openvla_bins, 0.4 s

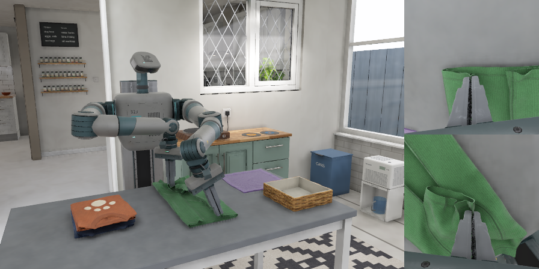R -137 218 1426, 2 98 18, -93 -5 37, 3. L 58 276 1158, 35 88 33, -83 45 -32, 3. Base. Camera 517, -1 -98 -19

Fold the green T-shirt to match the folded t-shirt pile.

127 128 128 128 128 128 4 128 128 128 128 128 128 5 128 128 128
